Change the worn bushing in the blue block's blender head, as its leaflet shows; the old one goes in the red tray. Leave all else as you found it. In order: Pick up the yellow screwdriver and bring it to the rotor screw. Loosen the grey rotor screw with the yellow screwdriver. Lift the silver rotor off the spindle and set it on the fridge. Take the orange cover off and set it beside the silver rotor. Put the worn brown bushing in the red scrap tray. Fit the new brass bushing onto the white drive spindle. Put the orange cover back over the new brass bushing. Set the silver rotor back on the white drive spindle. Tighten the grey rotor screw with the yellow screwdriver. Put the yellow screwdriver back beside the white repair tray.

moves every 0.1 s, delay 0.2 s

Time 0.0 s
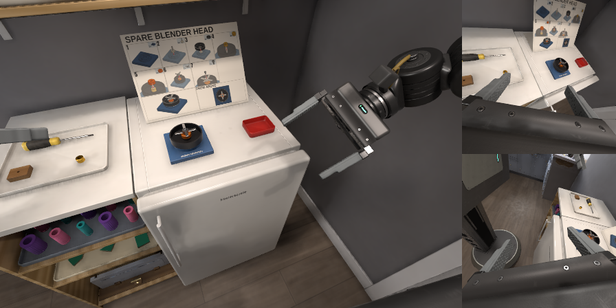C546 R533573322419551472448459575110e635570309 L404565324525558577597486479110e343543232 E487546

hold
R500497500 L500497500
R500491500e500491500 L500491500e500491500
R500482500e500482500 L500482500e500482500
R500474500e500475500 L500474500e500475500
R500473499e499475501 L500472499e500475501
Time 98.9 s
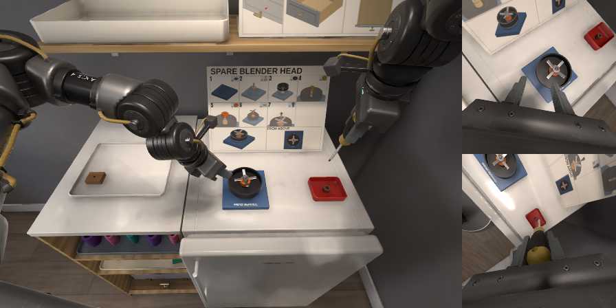C546 R558578340506597523522476594033e597492287 L488619347546581536563499423050e394546330 E512546

R442508510492487500500 L467497496504510495500
R441508511492487501500 L477498498503507496500
R442508511492487501500e442510517 L489499499
R446509510492487502500e444512513
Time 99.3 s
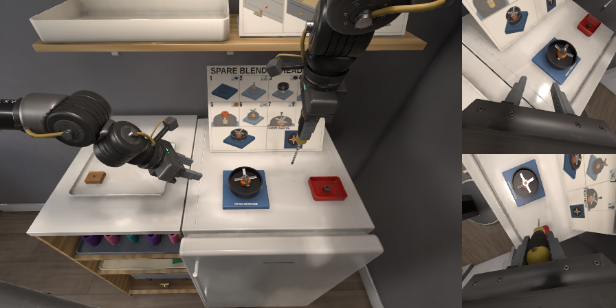C546 R535581344503599512505488599033e575495296 L473617345557575533550500414050e371552314 E512546

R453512509493486502500
R466515506495487502500
R481517504498490501500
R493516501500493500500
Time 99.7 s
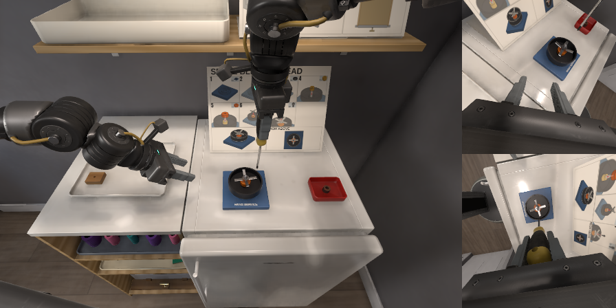C546 R514585347500600501486499599033e555501300 L471618345559574532549500413050e370553312 E512546

R499510500
hold
hold
hold
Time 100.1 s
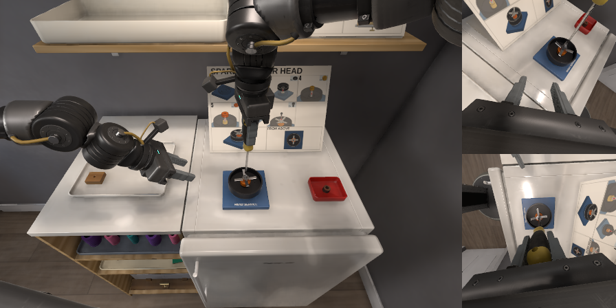C546 R510591348500600500478500598033e553504302 L471618345558574532549500413050e370553313 E512546

R500502500499500500500
R501505500
R501506500
R501504500
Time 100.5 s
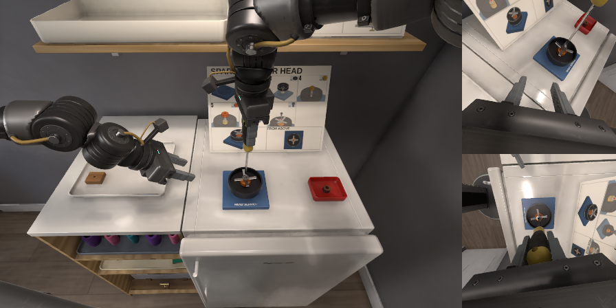C546 R510591348500600500478500598033e553505302 L471618345559574532549500413050e370553313 E512546

R500504500
R500504500
hold
hold
